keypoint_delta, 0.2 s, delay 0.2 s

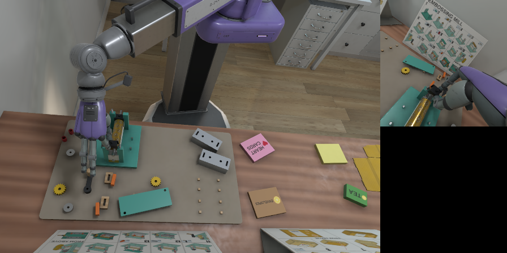R -123 636 372, 11 99 4, 2 4 -100, 56, tips 22 34 123, 23 61 123, 4 150 97, -18 141 93, -17 29 64. Base. Camera 766, 14 81 58, 98 -18 0

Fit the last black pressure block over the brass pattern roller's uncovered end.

R505508499488502487489501517t503520493i497480492m500500500r500500500l500500500 B500500500
